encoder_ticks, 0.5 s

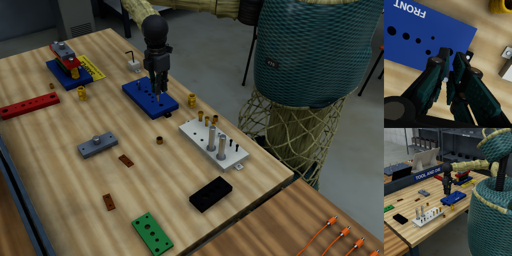R joints 93 58 95 127 -84 -94 -112, 581 -210 926, 0 1 -100, -1 100 1, 9. Torso joints 544. Base. Camera 1162 624 1632, -50 -56 -67, -75 66 1
3107,2710,3128,3489,1092,973,779,9,544,0,0,2048

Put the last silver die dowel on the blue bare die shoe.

3097,2754,3116,3491,1071,979,739,0,544,0,0,2048
